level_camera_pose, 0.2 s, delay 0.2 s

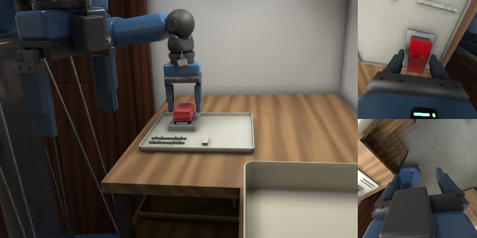R -132 122 411, 0 100 0, -51 0 -86, 94. L 0 274 917, 0 100 0, -98 0 18, 66. Base. Camera 331, -2 32 95, 100 6 0
R467530353500600500449500414094 L500568479500600500402500518066 B500500500

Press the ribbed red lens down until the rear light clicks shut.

L500566479500600500402500518094
